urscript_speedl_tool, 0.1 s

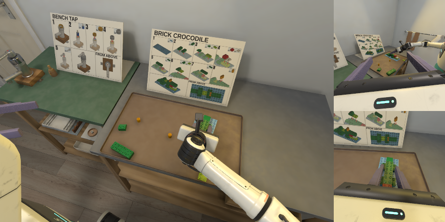R 144 624 390, 31 63 71, 91 0 -41, 41. L -424 427 301, 96 7 26, 27 -29 -92, 128. Base. Camera 692, -1 80 60, 100 1 0

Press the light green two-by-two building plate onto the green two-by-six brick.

speedl(in_tool([-0.025, 0.056, -0.194, 0.08, -0.20, -0.03]), a=5) # right
rq_move(173) # right
speedl(in_tool([0.000, 0.000, 0.000, 0.00, 0.00, 0.00]), a=5) # left
rq_move(0) # left
set_base([0.000, 0.000, 0.00])
